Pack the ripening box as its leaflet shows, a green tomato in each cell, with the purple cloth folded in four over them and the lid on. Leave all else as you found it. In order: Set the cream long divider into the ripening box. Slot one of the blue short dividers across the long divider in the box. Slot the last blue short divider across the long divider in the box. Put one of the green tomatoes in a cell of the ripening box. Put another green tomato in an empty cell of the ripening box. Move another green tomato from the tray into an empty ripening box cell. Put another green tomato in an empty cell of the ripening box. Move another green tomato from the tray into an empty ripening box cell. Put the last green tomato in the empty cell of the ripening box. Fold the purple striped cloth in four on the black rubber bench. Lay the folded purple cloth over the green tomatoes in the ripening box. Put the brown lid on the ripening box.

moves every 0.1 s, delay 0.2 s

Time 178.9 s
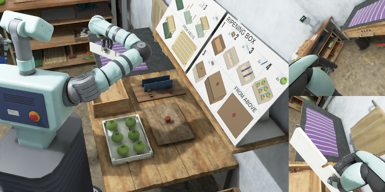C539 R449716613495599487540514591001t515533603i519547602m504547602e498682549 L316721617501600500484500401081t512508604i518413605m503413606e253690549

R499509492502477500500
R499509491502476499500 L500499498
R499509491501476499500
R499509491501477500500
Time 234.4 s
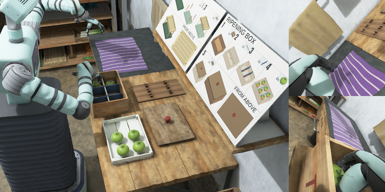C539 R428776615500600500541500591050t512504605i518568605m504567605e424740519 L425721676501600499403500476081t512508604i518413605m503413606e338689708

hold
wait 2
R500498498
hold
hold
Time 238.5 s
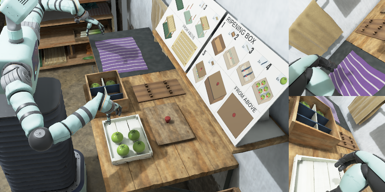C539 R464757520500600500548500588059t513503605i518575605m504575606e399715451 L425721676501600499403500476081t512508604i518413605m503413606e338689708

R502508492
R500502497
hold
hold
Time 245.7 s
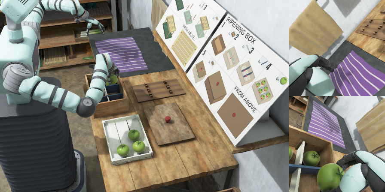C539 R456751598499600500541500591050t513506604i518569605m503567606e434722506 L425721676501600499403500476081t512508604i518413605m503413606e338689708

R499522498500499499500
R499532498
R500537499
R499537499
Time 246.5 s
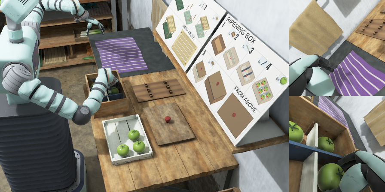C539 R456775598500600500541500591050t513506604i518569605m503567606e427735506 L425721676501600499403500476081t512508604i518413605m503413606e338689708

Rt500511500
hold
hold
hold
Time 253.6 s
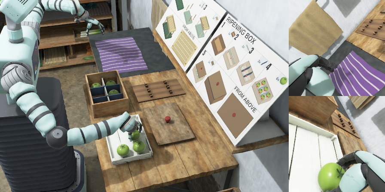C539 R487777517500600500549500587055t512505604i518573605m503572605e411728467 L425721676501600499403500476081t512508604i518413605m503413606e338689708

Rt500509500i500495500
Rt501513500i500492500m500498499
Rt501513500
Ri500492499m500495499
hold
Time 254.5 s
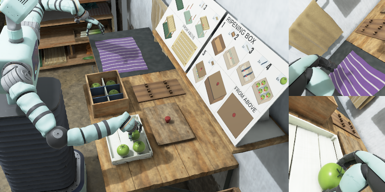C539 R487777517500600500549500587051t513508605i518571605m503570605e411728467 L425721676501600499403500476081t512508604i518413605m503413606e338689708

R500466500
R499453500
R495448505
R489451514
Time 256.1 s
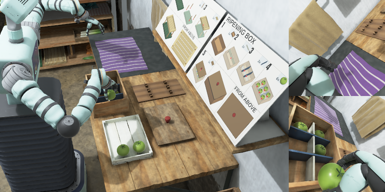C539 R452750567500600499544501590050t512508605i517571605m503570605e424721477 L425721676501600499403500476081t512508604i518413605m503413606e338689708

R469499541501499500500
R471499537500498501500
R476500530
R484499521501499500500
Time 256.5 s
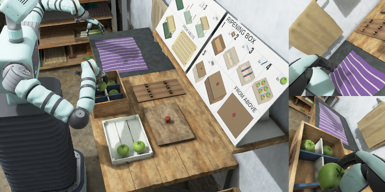C539 R439750586500600499542501591050t513508605i517571605m503570605e430724493 L425721676501600499403500476081t512508604i518413605m503413606e338689708

R490498511
Rt499510499i500493500
hold
R500499499
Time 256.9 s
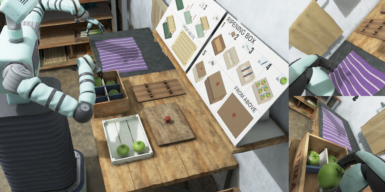C539 R434750592500600500542501591050t512508604i517571606m503570605e432725500 L425721676501600499403500476081t512508604i518413605m503413606e338689708

hold
R499504499
R499515499
R499526498e487522497
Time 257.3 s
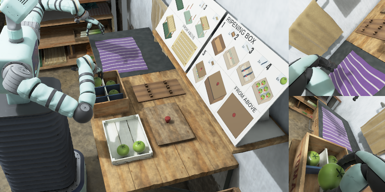C539 R434752593500600500542500591050t511508604i518571606m503570605e431725500 L425721676501600499403500476081t512508604i518413605m503413606e338689708

R500535498
R500538499
R499537499
R499529499
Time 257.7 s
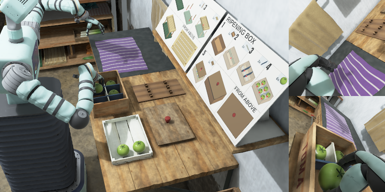C539 R434766592499600500542501591050t511508604i518571606m503570605e425735498 L425721676501600499403500476081t512508604i518413605m503413606e338689708

R499520499
R499511498t502510499
hold
R500500499
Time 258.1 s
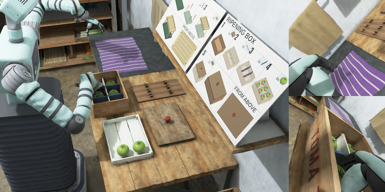C539 R434777592500600500541500591050t511508604i518571606m503570605e421740498 L425721676501600499403500476081t512508604i518413605m503413606e338689708

hold
hold
R500498499t500505500i500497500m500499500
R500497499500500500500t499500500i500501500m500501500
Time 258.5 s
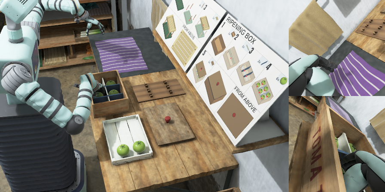C539 R434777592500600500541500591050t513508604i518571606m503570605e421741498 L425721676501600499403500476081t512508604i518413605m503413606e338689708

Rt500499500
Rt500499500i500502500m500502500
Rt500498500i500502500m500503500
Rt500498500i500503500m500504500
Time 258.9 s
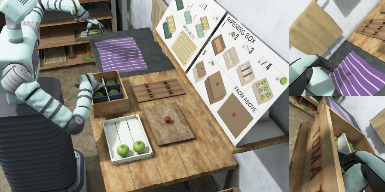C539 R434777592500600500541500591054t512505604i518573606m504571605e421741497 L425721676501600499403500476081t512508604i518413605m503413606e338689708

Rt500497500i500503500m499505500
Ri500501500
Rt500499500i500499500m499504499
R500490499m499504499
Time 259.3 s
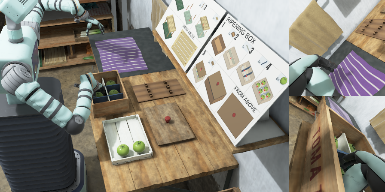C539 R434777592500600500541500591059t512503604i518576606m504574606e421740497 L425721676501600499403500476081t512508604i518413605m503413606e338689708

R500478499
R500465500
R499454499
R501450494m500499500
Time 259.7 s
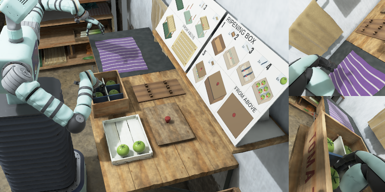C539 R435768592500600500541500591061t512503604i518575606m503577605e424736498 L425721676501600499403500476081t512508604i518413605m503413606e338689708

R504452486i500501499
R509467472500501500500i500501500
R515486458i500501500e492489461
R518497451500501500500e483496455
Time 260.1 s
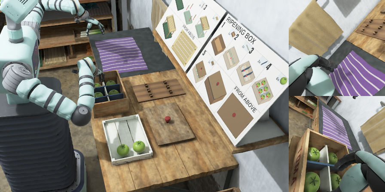C539 R438749584500600500542500591061t512503604i518575605m503576605e430724493 L425721676501600499403500476081t512508604i518413605m503413606e338689708

R519501450500501500500
R519503450500502500500
R519503451
R519502451
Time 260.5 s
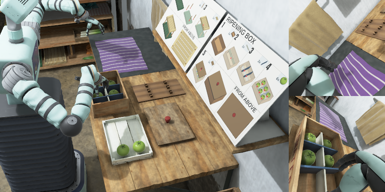C539 R445750564500600501544499590061t512503604i518576605m503576605e421721473 L425721676501600499403500476081t512508604i518413605m503413606e338689708

R519502451499501500500
R519503451499502500500e475489473
R519503450e475490477
R518502451500501500500e477489480
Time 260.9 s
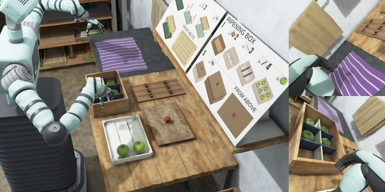C539 R454751543500600500545500589061t512503604i518576605m503576605e409715458 L425721676501600499403500476081t512508604i518413605m503413606e338689708

R518502451500502500500e480488483
R519502451e483491487
R519502451499501500500
R519504451499501500500
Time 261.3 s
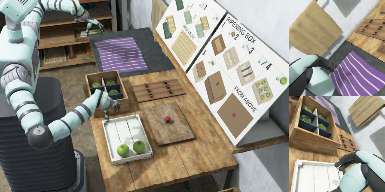C539 R463753521500600501547499588061t512503604i518576605m503576605e400711450 L425721676501600499403500476081t512508604i518413605m503413606e338689708

R518507452499502500500
R516511457
R513517464
R509518474
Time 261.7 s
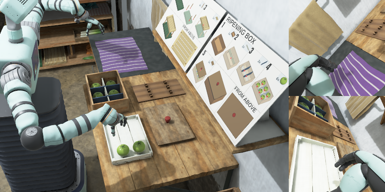C539 R471756500499600501549500587061t512503604i518576605m503576605e396710448 L425721676501600499403500476081t512508604i518413605m503413606e338689708

R506514485
R502507493
R500502498
R499499500500500499500
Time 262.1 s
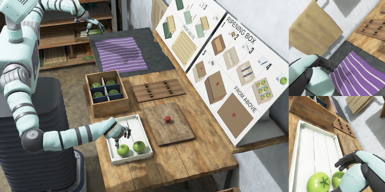C539 R474763492499600500549500587061t512503604i518576605m503576605e396713449 L425721676501600499403500476081t512508604i518413605m503413606e338689708

hold
Ri500501500
R500505502t501496501i500505500m501504501
R502514504
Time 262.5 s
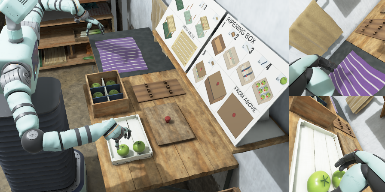C539 R474763492500600500549500587061t512503604i518576605m503576605e396714449 L425721676501600499403500476081t512508604i518413605m503413606e338689708

R502522503t500497500i500503500
R501526501m500501500
R500522500
R499515500
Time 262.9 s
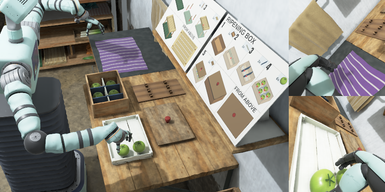C539 R475772493500600500549500587069t513499605i518580606m504580606e397720452 L425721676501600499403500476081t512508604i518413605m503413606e338689708

R498508500
R499502500
hold
hold
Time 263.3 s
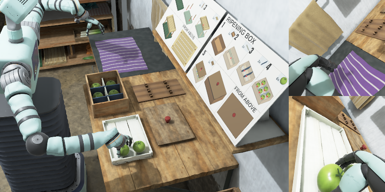C539 R475777493500600500549500587069t513499604i518580606m504580606e397722453 L425721676501600499403500476081t512508604i518413605m503413606e338689708

Rt500501500m500499500
Rt500505500i500496500m500495500
Rt500505500
Rt500505500i500496500m500495500
Rt500505500i500496500m500495500
Rt500505500i500496500m500495500
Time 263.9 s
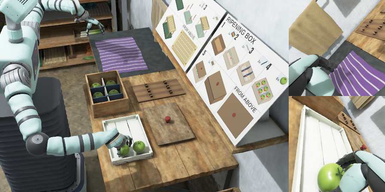C539 R475777493500600500549500587059t513504604i518576606m504575606e397722453 L425721676501600499403500476081t512508604i518413605m503413606e338689708

Rt500501500i500501500m500495500
Rt500502500i500499500m500500499
Rt500507500i500497500m500499499
Rt500512500i500494500m500498499
Rt500512500i500493500m500496500
Rt501511500i500492500m500495500
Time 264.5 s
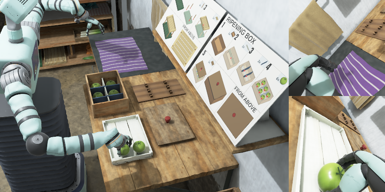C539 R475777493500600500549500587055t513506604i518574605m504573605e397722453 L425721676501600499403500476081t512508604i518413605m503413606e338689708

hold
hold
R499487500t500511499i499493500
R499474500
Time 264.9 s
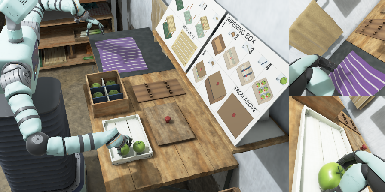C539 R475777493500600500549500587052t513507605i518573605m504571605e397722453 L425721676501600499403500476081t512508604i518413605m503413606e338689708

R499461500
R498452502
R495451508
R492455517
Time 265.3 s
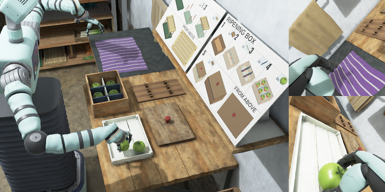C539 R475765493500600500549500587052t513508605i517573605m504571605e397714449 L425721676501600499403500476081t512508604i518413605m503413606e338689708

R486469530500499500500
R481484540
R479494545500498500500
R478499547
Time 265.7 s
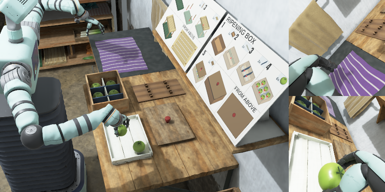C539 R471749503501600499548500588051t513508605i517573605m504571605e397706448 L425721676501600499403500476081t512508604i518413605m503413606e338689708

R478500548501498501500
R478500547
R478500546501498500500
R478500547
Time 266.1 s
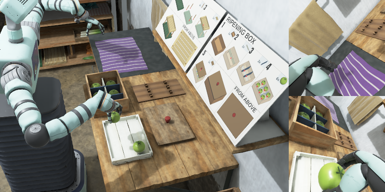C539 R462749524500600499546501589051t513508604i517573605m504571605e403709451 L425721676501600499403500476081t512508604i518413605m503413606e338689708

R478500547500498500500
R478500547e523519524
R478500547501499500500
R478500546501499500500
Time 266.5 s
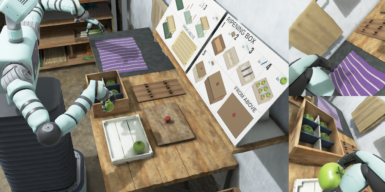C539 R452750545500600499544501590051t513508604i517573605m504571605e412715460 L425721676501600499403500476081t512508604i518413605m503413606e338689708

R480500541501498500500
R482500536
R487499526
R492498516500499500500
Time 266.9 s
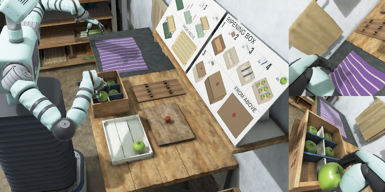C539 R444751565500600499542500591051t513508604i517573605m504571605e422721474 L425721676501600499403500476081t512508604i518413605m503413606e338689708

R495498507
hold
R499499499
hold
